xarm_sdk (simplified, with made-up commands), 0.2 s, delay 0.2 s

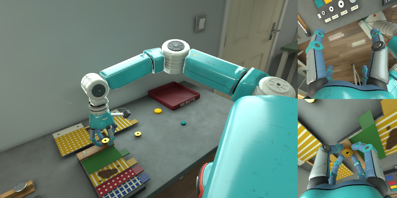R 521 -83 56, 0 0 -100, 25 97 0, 31, tips 0 -22 123, 22 0 123, 0 22 123, -22 0 123. L 429 358 320, 0 0 -100, 0 -100 0, 126, tips 0 73 123, 73 0 123, 0 -73 123, -73 0 123. Base. Camera 118 292 519, 43 -75 -50, -88 -48 -4
right.set_servo_cartesian([520.8, -82.6, 55.7, 179.7, 0.1, 165.7])
right.set_gripper_position(208)
right.move_thumb(0.0, -22.1, 123.2)
right.move_index(22.2, 0.0, 122.6)
right.move_middle(0.0, 22.2, 123.0)
right.move_ring(-21.9, 0.0, 122.8)
left.set_servo_cartesian([428.6, 357.9, 320.2, -179.9, 0.2, 0.0])
left.set_gripper_position(850)
left.move_thumb(0.0, 72.7, 123.1)
left.move_index(72.8, 0.0, 123.1)
left.move_middle(0.0, -72.8, 123.1)
left.move_ring(-72.8, 0.0, 123.1)
base.move(0.0, 0.0, 0.0)

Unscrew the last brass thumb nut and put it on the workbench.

right.set_servo_cartesian([521.2, -82.6, 55.9, 179.7, -0.1, 115.7])
right.set_gripper_position(210)
right.move_thumb(0.0, -22.2, 123.3)
right.move_index(22.5, 0.0, 122.7)
right.move_middle(0.0, 22.5, 123.0)
right.move_ring(-22.7, 0.0, 122.9)
left.set_servo_cartesian([428.7, 357.9, 320.2, -179.9, 0.1, 0.0])
